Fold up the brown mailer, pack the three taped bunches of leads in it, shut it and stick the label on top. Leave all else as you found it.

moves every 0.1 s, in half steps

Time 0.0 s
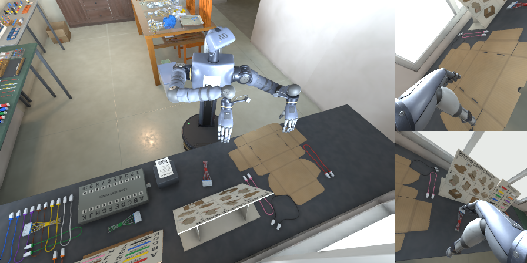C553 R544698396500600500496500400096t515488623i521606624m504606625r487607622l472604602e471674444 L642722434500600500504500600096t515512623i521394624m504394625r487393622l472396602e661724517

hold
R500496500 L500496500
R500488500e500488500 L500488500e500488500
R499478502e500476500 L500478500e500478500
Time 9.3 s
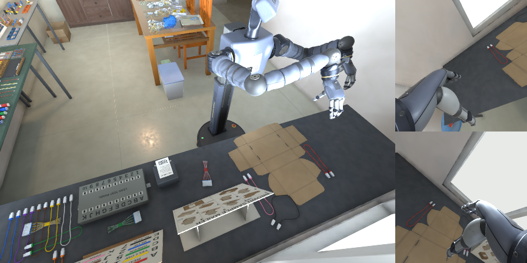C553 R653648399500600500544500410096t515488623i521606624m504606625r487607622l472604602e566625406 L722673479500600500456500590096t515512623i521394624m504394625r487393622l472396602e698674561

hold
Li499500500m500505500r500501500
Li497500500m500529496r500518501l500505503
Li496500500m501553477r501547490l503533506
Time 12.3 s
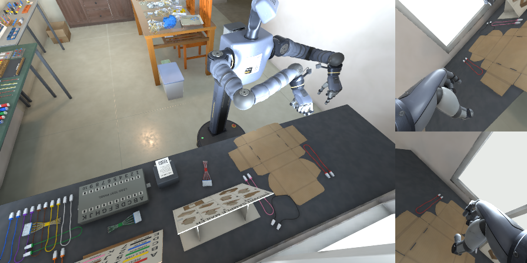C553 R640677417506600492552490415032t516515609i516580611m506544575r490540566l479539560e555641400 L697688457500600501493499600049t515497625i515411626m506456574r490460566l479461559e704669554

R458586556493492496500t500500499i500500498 L423544429497534501500t500489500i500510500m500500497r500500497l500500497e500550421
R459588555495492497500t500504499i500497499m500500499r500501499 L421546428499534502500t500501500i500497500m500500501r500500501l500501500
R459586555495492497500t500500499i500500499 L422544431500534500500r500500501l500500501
R459586557493492496500t500501500i500499500 L423544434498534499500t500507499i500492499
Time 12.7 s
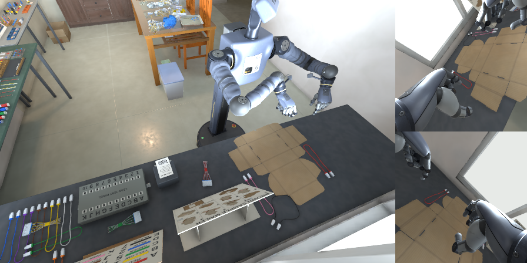C553 R631695429510599488557484419028t516517608i516577608m506544574r490540566l479539559e553652400 L680698442500600501517499599047t515495625i515410626m506456574r490460566l478461559e702681536

R458586559493492496500t500499499i500501499r500500501 L423544434497532501500
R458586559493492496500t500501500i500499500r500500501e508554514 L423544434497532501500
R458586556493492496500t500503500i500497499m500500498r500500498l500500498e509552517 L424544432498532499500
R459584555495492497500t500499500i500500499m500500501r499500500l501500500e509554519 L424544432500534500500
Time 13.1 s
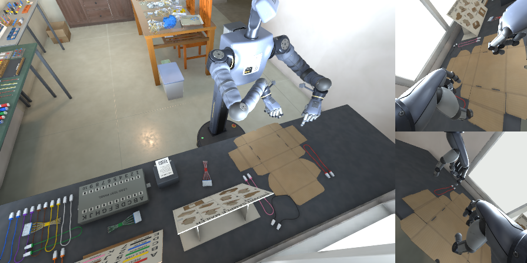C553 R622714441514597483561478424028t516517608i516577608m506544573r490540566l478539559e554664402 L664707428500600500540500591051t515498624i515408625m506456575r490460566l478461559e696690518

R470560540497494498500t500499499i500501499l500500501e507542516 L423542434500534500500
R487526518i500502500r500500501 L423542434497532501500
L426544433497532501500
L426544436500532500500
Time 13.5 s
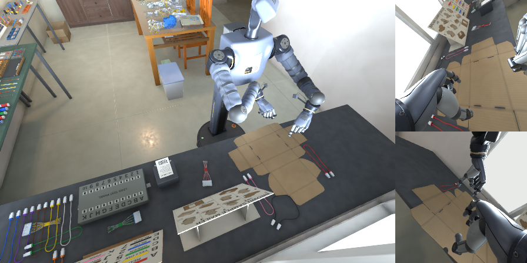C553 R618721447516597481562476426029t516516607i516578607m506544575r490540566l478539560e555669405 L648717414500600500562500579051t515498624i515408625m506456575r490460566l478461559e688695501

L446530454500522500500
L477512480
L498502499497502501500
hold
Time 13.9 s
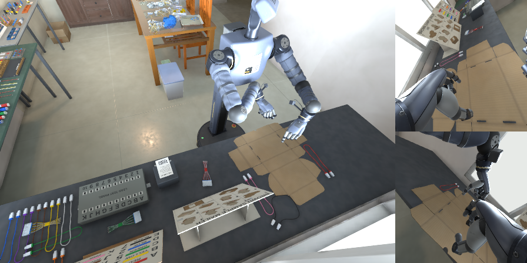C553 R618721446515597482562476426029t516516607i516578607m506544575r490540566l478539560e555669405 L641721407500600500569500572051t515498624i515408625m506456575r490460566l478461559e683696494

hold
hold
hold
R498500499
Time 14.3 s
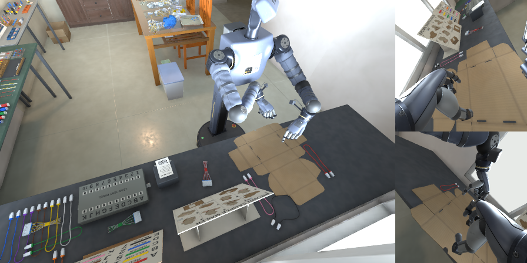C553 R618721446515597482562476426029t516516607i516578607m506544575r490540566l478539560e555669405 L641721407500600500570500572051t515498624i515408625m506456575r490460566l478461559e683696495

hold
L500500500
hold
R498502499
hold
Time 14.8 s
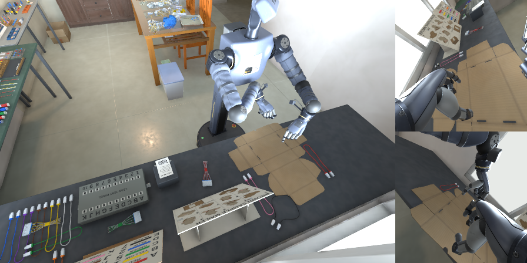C553 R618721446515597482562476426029t516516607i516578607m506544575r490540566l478539560e555669404 L641721407500600500569500572051t515498624i515408625m506456575r490460566l478461559e683696495

R500512500 L500512500
R502546501 L502552501
R503580499 L502590501
R503594499e471568522 L503606499
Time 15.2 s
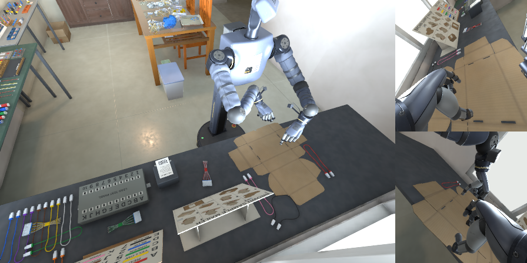C553 R619731446515597482562476426029t516516607i516578608m506544575r490540566l478539560e554674406 L641731408500600500569500572051t515498624i515408625m506456575r490460566l478461559e681699497

R501582498e458578529 L500602500
R497548501e470550520 L499584502
Re489516507 L499564502
R502500501 L502546501
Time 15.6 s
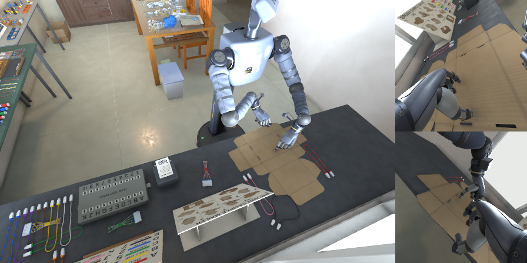C553 R618742446515597481562476426029t516516607i516578608m506544575r490540566l478539560e548685410 L641749407500600500569500572051t515498624i515408625m506456575r490460566l478461559e677703500

L502536501
L501542503
L502550504503500499500t499498501
L504552505
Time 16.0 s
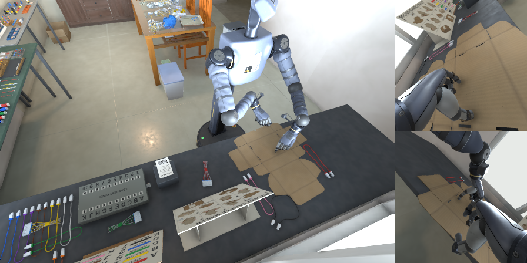C553 R618741447516597481562475426029t516516607i516578608m506544575r490540566l478539560e548685410 L641750407500600498569501572054t516502624i515410625m506456575r490460566l478461559e676704499

Lt499495501
Li500496501
Lt499493501
Lt498492501i499494500
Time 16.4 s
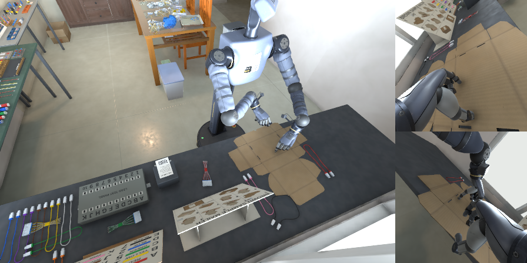C553 R618742447516597481562475426029t516516607i516578608m506544575r490540566l478539560e548685410 L640750407500600498569502572054t516502624i515411626m506456575r490460566l478461559e676704499

Lt498491501
R504502489 Lt499493501i500497500
R507502488 Lt499490501i500504500m500500498r500500498l501500499
R507504488 Lt499491501i500503500m500500497r500500497l501500497
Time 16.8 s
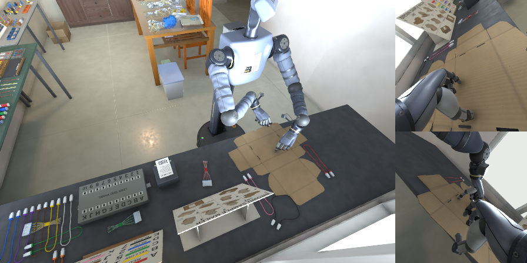C553 R619741447516597481562476426029t516516607i516578608m506544575r490540566l478539560e548685410 L640750407500600498569502572054t516502624i515411626m506456574r490460565l478461559e676704499

Lt499492501m500500497
Li500501500m500500497r500500497l500500497
Lt499493501i500499500m500500497r500499498
R504504493 Lm500500499r500499499
R503530490 Lt499494501i500498501r500500501l500500501
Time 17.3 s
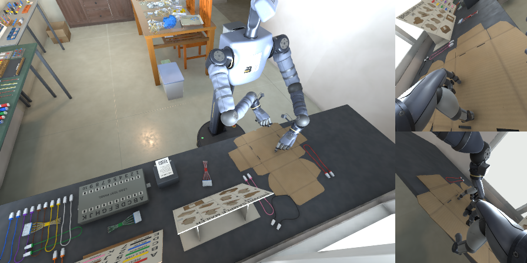C553 R619742446516597481562475426029t516516607i516578608m506544575r490540566l478539560e548685410 L640750406500600498569501572054t516503624i515411625m506456569r490459561l479461555e676704499

R505562487 Lm500501502r500500502
R506566490 Ll500500502
R506546490 Lt499495501m500500502r500500502
R508522486e488512505
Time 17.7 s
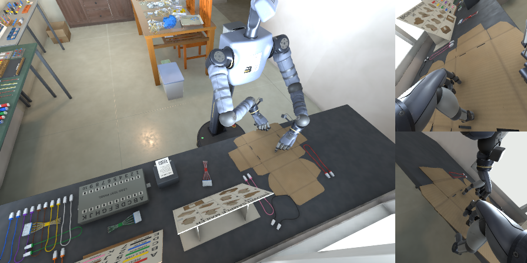C553 R619753445516597481562476426029t516516607i516578608m506544575r490540566l478539560e547689413 L640750406499600498569502572054t516503624i515412626m506457571r490459564l478461557e676704499

R511508477e483508502 Lt499493501i500498500
R514504471 Lt499492501i500500499r500500499
R514502469 Lt499491501i500501500m500500498l501500499
R511502474 Lt499492501i500500501r500500498
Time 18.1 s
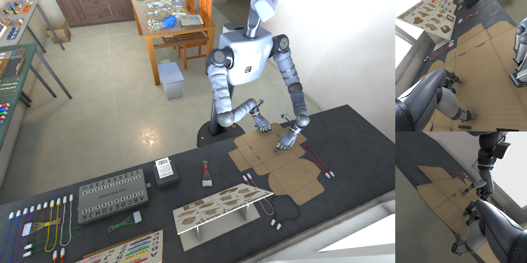C553 R621753442515597482563476426031t517514607i516578608m506544575r490540566l478539560e544690412 L640750407500600498569501572054t515503624i515411625m506456572r490459564l478461557e676704499

Lt500493501
Lt500494501i501499501
Rt498504499 Lt500494501i501500500
R509502477 Lt500490501i501503500
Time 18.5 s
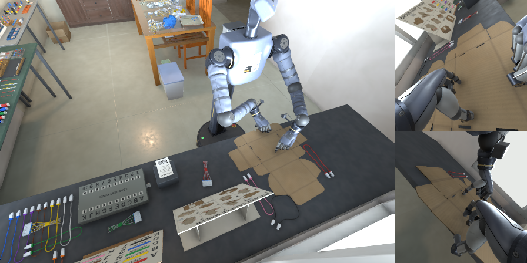C553 R621753442515597482563476426032t517513608i516578608m506544575r490540566l478539560e544690412 L640750407500600498569502572054t515502624i515411626m506456570r490459562l479461557e676704499

R510496478 Lt500489501i501504500m500500498r500499498l500499498
R510490478t497505498 Lt500490501i501503500m500500497
R510484478t496506498 Lt500492501i500501501r500499498
R511478477496502495500t496507497 Lt500493501
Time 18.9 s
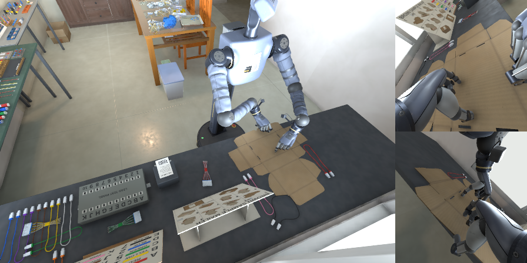C553 R621750442516597482563476426033t518513608i516578608m506544575r490540566l478539560e544689412 L640750407500600498569501572054t515502624i514411626m506456567r490458560l479460555e676704499

R512470475492502493500 Lt500494501i500500501m500500501r499500501l500500501
R512466472484500488500t496508496e505486491 Li501499500m500500502
R514462469478500482500e507486492 Lt500493501i501501500r500501502l500501502
R515464462474502478500t496507496e506492494 Lt500492501l500500501
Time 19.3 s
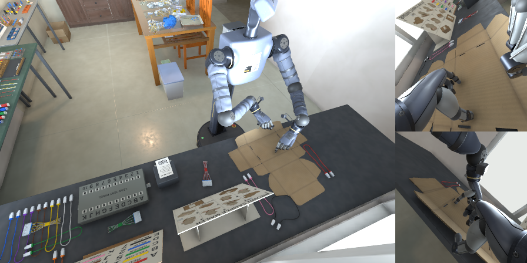C553 R622742440525592471560461430029t516517607i516578608m506544575r490540566l478539560e544687411 L640750407500600498569501572053t515502624i514411625m506456569r490459562l478460556e676704499

R517468459472502477500e505494496 Lt500493501r500500499
R519476456472502477500 Lt501494501i501500500r500500499
R519482456472500477500e494506503 Lm500500501r500500501l501500500
R514494448481502484500t499500500e476510502 Li501499500l501501501
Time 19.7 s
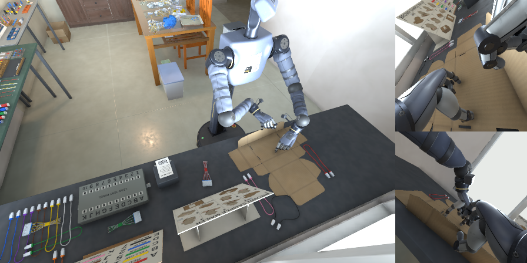C553 R626736432539579454551439439025t514521605i516578608m506544575r490540566l478539560e545687411 L641750406500600498569501572054t515502624i515411625m506456570r490459562l479460556e676704499

R509506438495504497500t499498500 Lt499495501m500500502
R492510430508508507500 Lr500500501
R473508431516510512500t500497501 Li500498501m500500502r500500501l500500501
R462510431520512514500e450468475
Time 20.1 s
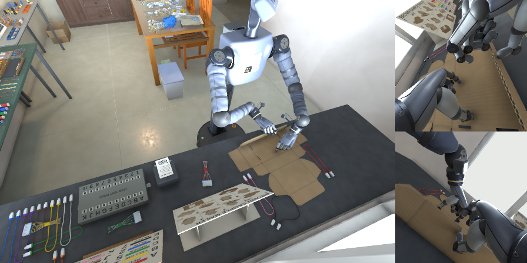C553 R622737421532584457550446432028t515518606i516578608m506544575r490540566l478539560e537685408 L640750406500600498569501572054t515502624i515411625m506456572r490459564l479461558e676704499

R456512433521514515500t500498500e451466476 Lr500500501
R456514433521514515500t499499500e449466480 Li501499500
R458520434523514516500t499499500e452468483 L507554509t500492501i501501500
R475530432523510516500t499499500e466472487 Lt500491501i501503500m500500498r500500498l500500498
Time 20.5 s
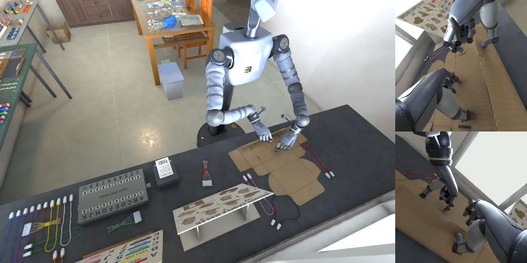C553 R612740409519593468548463420030t516516607i516578608m506544575r490540566l478539560e527678404 L640750406500600498569501572054t515502624i515411625m506456572r490459564l479461558e676704499

R496542435526506515500e485476489 Lt500491501i500502501m500500497r500500497
R507534453519504511500 Lt500492501i500501501
R505518473509502505500 Lt500493501i501500501
R490500489510492503500 Li501501500
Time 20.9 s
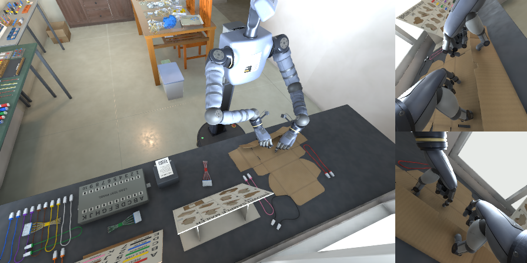C553 R612743405514597479549475416031t516515607i516578608m506544575r490540566l478539560e525675402 L641750407500600498569501572053t514501624i514410626m506456569r490460561l478461556e676704499

R474480508520482502500 Lt501492501i502503500
R457468519517474494500t499501499 Li501504500m500500499r500499499l501499499
R444464520507470483500t499501499 Lt500492501i501502501
R435468515498470476500e374468526 Lt499492501i500500501
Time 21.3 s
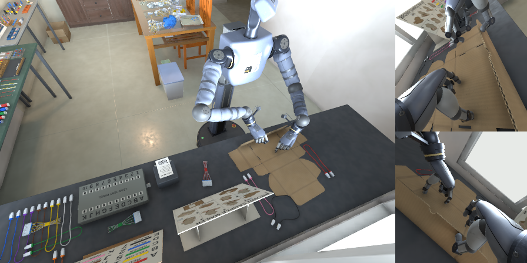C553 R602736410523597490563478425029t515516607i516578608m506544575r490540566l478539560e509668402 L640750406500600498569501572054t516502624i515411625m506456569r490459561l479460555e676704499

R436472511493472473500e375474540 Lt499493501m500500501r500500501
R437476509493474473500e376478553 Lt499494501i500499500l500501501
R437478509494474471500t501500500e381478565 Lt500494501m500500502r500501502l500501502
R439480509491474472500t501499500
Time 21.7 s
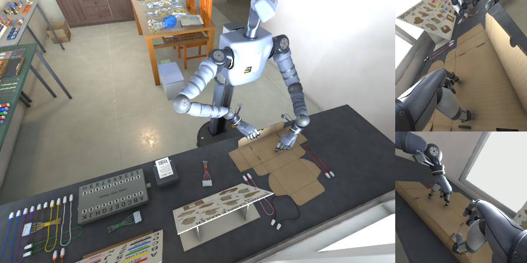C553 R589729413544589490569459440029t515517607i516578608m506544575r490540566l478539560e483662412 L640750406500600498569501572054t515503624i515411625m506456570r491459562l479461557e676704499

R442480508492474474500 Lm500500502
R459488504495482481500 Lt500495500i501498500r499500501l500500501
R480500498
R499504495501496498500 Lt500495501m500500501r500500501
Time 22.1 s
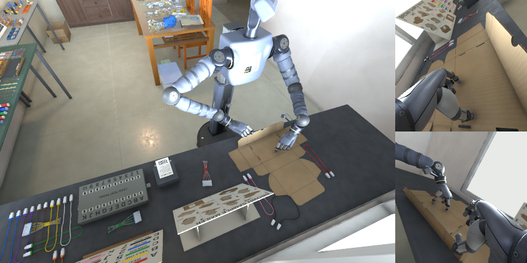C553 R581726415555583492570450449029t516516607i516578608m506544575r490540566l478539560e469659423 L641750406500600498569501572054t515502624i515410625m506456572r490460563l478461558e676704499

Lr500500501
Lm500500501r500500501l500500501
hold
Lr500500501
R506504494
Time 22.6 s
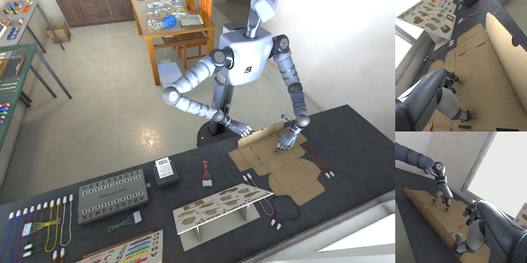C553 R581726415554584492570450450029t516516607i516578608m506544575r490540566l478539560e469659424 L640750406500600498569501572054t516503624i515411625m506456573r490460565l478461559e676704499

hold
hold
hold
R505504496e494510510
Re488520521
